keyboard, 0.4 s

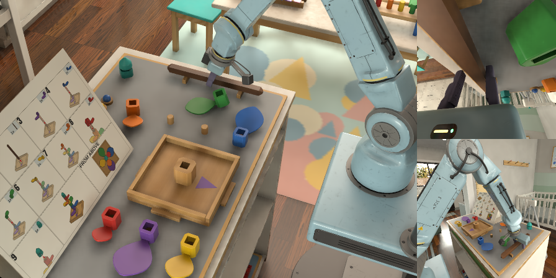R 18 1004 1217, -28 95 11, -36 0 -93, 40. Base. Camera 1036, 1 71 70, 100 -1 0

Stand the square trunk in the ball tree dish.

> a1 w1 x40
